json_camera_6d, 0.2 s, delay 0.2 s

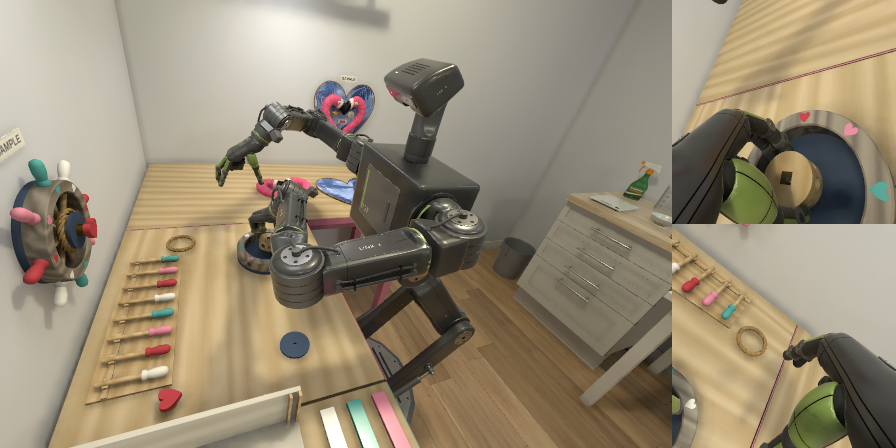R -290 -130 917, -15 84 52, -93 6 -36, 96, tips 15 -12 123, 23 106 124, 6 106 125, -10 40 66, -21 39 60. L -208 45 918, -13 84 53, 78 42 -46, 49, tips 15 -10 124, 24 -76 125, 6 -74 125, -10 -43 56, -22 -42 51. Base. Camera 609, 15 -84 -52
{"right": {"position": [-0.290, -0.130, 0.917], "rotation": [0.338, 0.534, -0.775, -0.930, 0.062, -0.363], "gripper": 0.096, "thumb": [0.015, -0.012, 0.123], "index": [0.023, 0.106, 0.124], "middle": [0.006, 0.106, 0.125], "ring": [-0.010, 0.040, 0.066], "little": [-0.021, 0.039, 0.060]}, "left": {"position": [-0.208, 0.045, 0.918], "rotation": [0.610, -0.349, 0.712, 0.781, 0.417, -0.465], "gripper": 0.049, "thumb": [0.015, -0.010, 0.124], "index": [0.024, -0.076, 0.125], "middle": [0.006, -0.074, 0.125], "ring": [-0.010, -0.043, 0.056], "little": [-0.022, -0.042, 0.051]}, "base": [0.000, 0.000, 0.000]}

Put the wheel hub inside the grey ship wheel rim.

{"right": {"position": [-0.290, -0.130, 0.917], "rotation": [0.338, 0.534, -0.775, -0.930, 0.062, -0.363], "gripper": 0.096, "thumb": [0.015, -0.012, 0.123], "index": [0.023, 0.106, 0.124], "middle": [0.005, 0.106, 0.125], "ring": [-0.010, 0.040, 0.067], "little": [-0.021, 0.039, 0.060]}, "left": {"position": [-0.211, 0.063, 0.928], "rotation": [0.610, -0.349, 0.712, 0.781, 0.417, -0.465], "gripper": 0.034, "thumb": [0.016, -0.021, 0.123], "index": [0.023, -0.069, 0.124], "middle": [0.006, -0.069, 0.124], "ring": [-0.010, -0.043, 0.056], "little": [-0.022, -0.042, 0.051]}, "base": [0.000, 0.000, 0.000]}
